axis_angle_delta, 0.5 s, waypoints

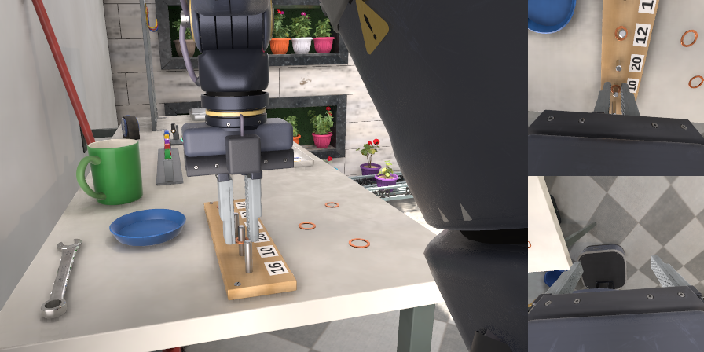R 476 -172 978, 0 0 -100, 0 -100 0, 110. L 472 258 841, 0 0 -100, 0 -100 0, 15. Camera 43 326 1030, 94 -21 -28, -22 -97 -2

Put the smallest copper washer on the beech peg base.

right position: 0.0 0.0 0.0
left position: 0.0 0.0 -1.8; gripper: 3.6
